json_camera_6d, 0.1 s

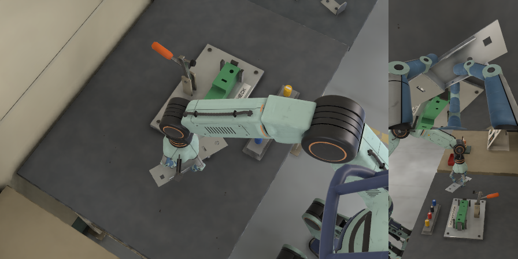R -33 85 1303, 0 44 90, -84 -49 24, 39, tips 0 -37 146, 8 5 138, -30 22 147. Base. Camera 1314, -4 -42 -91
{"arm": {"position": [-0.033, 0.085, 1.303], "rotation": [-0.548, 0.753, -0.364, -0.836, -0.491, 0.244], "gripper": 0.039, "thumb": [0.000, -0.037, 0.146], "index": [0.008, 0.005, 0.138], "middle": [-0.030, 0.022, 0.147]}, "base": [0.000, 0.000, 0.000]}

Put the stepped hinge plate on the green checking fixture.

{"arm": {"position": [-0.010, 0.033, 1.316], "rotation": [-0.382, 0.831, -0.403, -0.924, -0.338, 0.179], "gripper": 0.024, "thumb": [0.000, -0.015, 0.139], "index": [0.008, 0.004, 0.138], "middle": [-0.012, -0.006, 0.136]}, "base": [0.000, 0.000, 0.000]}
